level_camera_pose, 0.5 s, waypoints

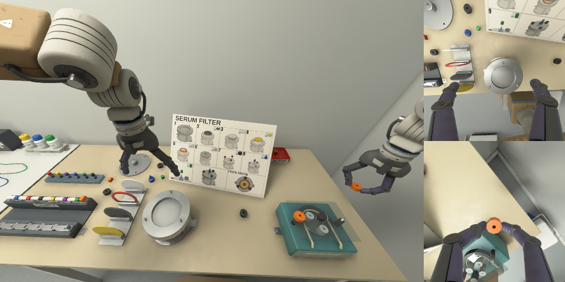R 481 412 270, 0 100 1, 70 1 -71, 21, tips 0 -20 145, 0 18 146. L -176 323 261, 0 100 0, 100 0 -4, 126, tips 0 75 146, 0 -74 147. Base. Camera 553, 0 63 78, 100 0 0
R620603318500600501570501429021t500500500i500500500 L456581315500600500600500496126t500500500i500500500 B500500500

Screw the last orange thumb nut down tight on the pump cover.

R602599300500600500600500508006t500519492i500473488
